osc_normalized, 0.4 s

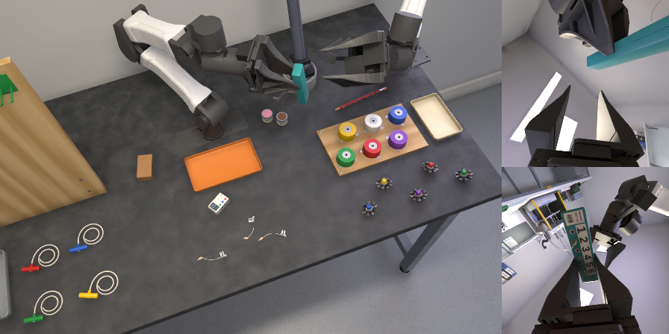R 230 -128 1109, 63 77 9, -77 61 17, 29. L 256 -81 1165, 10 -88 46, 74 -24 -62, 50. Camera 802 -421 1863, -48 14 -87, 38 92 -6

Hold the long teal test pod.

[0.056, 0.017, 0.250, 0.723, 0.154, 0.036, 0.49, 0.000, 0.000, 0.000, 0.000, 0.000, 0.000, -0.32]
